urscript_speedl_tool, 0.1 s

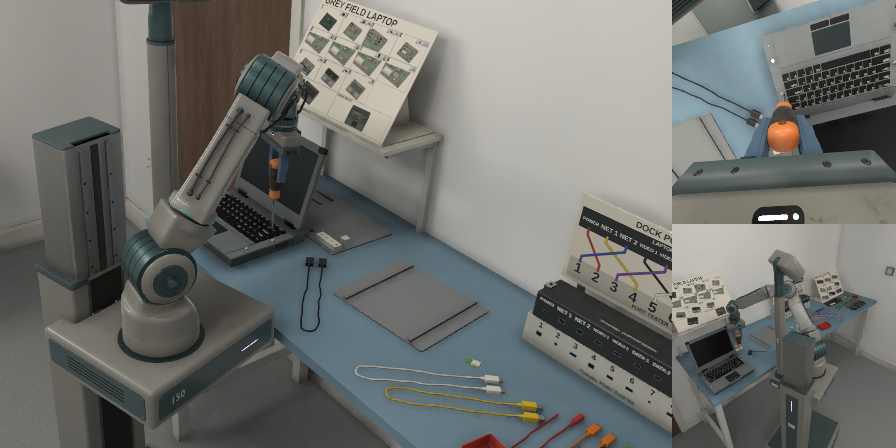R -78 795 1669, -5 100 -2, -51 -1 86, 31. Base. Camera 1013, 4 48 87, 100 -8 0

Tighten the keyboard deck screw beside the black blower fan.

speedl(in_tool([0.010, 0.178, -0.023, 0.08, 0.02, -1.66]), a=5)
rq_move(205)
set_base([0.000, 0.000, 0.00])
